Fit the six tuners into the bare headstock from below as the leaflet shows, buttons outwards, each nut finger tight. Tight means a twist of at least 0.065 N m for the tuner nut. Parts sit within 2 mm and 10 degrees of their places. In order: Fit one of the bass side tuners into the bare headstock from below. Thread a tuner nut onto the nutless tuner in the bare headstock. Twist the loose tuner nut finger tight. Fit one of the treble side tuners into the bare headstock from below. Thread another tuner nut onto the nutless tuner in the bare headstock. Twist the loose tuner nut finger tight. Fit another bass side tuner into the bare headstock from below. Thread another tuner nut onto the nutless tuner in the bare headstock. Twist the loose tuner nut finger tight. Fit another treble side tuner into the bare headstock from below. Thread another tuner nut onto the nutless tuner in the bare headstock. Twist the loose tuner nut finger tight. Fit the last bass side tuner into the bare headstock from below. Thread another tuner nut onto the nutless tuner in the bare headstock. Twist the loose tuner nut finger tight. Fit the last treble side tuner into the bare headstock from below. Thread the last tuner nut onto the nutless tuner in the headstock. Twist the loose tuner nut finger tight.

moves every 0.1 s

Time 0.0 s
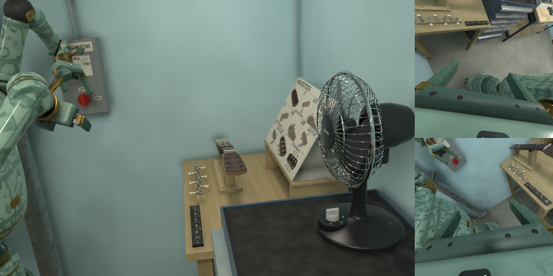C520 R402569491496552585594531486110e362589411 L369578620540574446452467419110e345499587

L500500500500500500460
L503501499500500500460
L508503497500500500460
L518507493500500500466
L529511489
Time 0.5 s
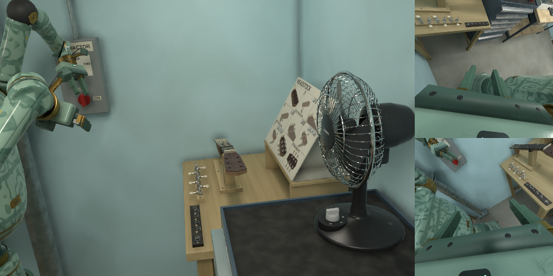C520 R402569491496552585594531486110e362589411 L374580618540574446452467419035e348500586

L536514487
L539515486
R499499500 L540515485
L540514485
L539514485
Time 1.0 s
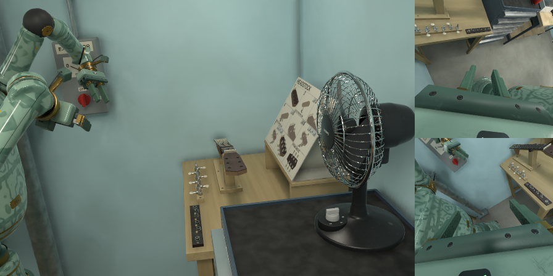C520 R402569491496552585594531486110e362589411 L395588611539575446452467419035e361509579

L538514486
L531512488
L522508492
L512504496
hold
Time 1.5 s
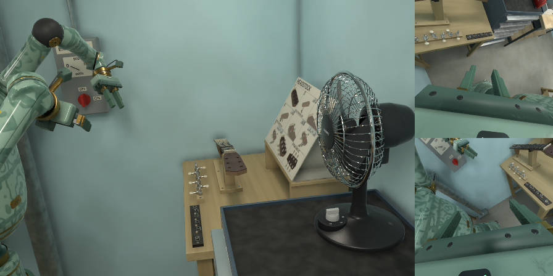C520 R402569491496552585594531486110e362589411 L407592607540574446452467419035e369517574

L500500500
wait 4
L499499500
hold
hold
L500500501501500500500
L502499506503501501500
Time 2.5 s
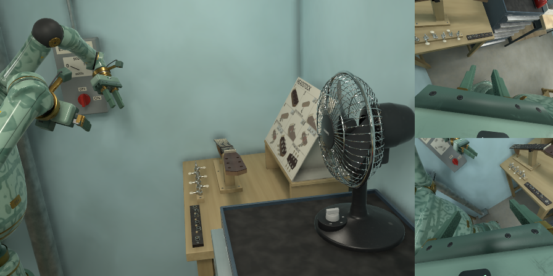C520 R402569491496552585594531486110e362589411 L407593607540575447452468418035e369518574

L506499513506503502500
L510498523511504505500
L515497532517506507500
L519494540522507509500
L522490545527508510500
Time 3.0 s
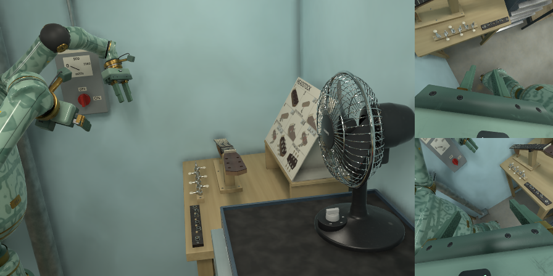C520 R402569491496552585594531486110e362589411 L414591623525591466447483417035e373522576

L523487547530508512500
L523485544531508512500
L523483541532508512500
L523481539533507513500
L524479535535507513500
